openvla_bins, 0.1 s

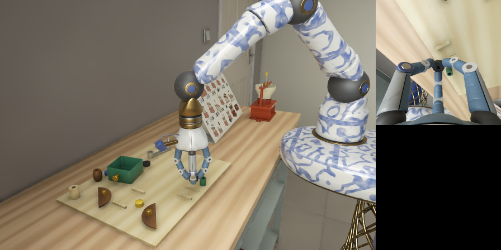R 14 141 762, 5 94 33, 0 -33 94, 20, tips 0 -18 146, 16 9 146, -17 9 146. Base. Camera 475, -2 -94 -35

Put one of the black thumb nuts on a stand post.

129 123 129 128 125 127 9 128 128 128 128 128 128 128 128 128 128 128 128
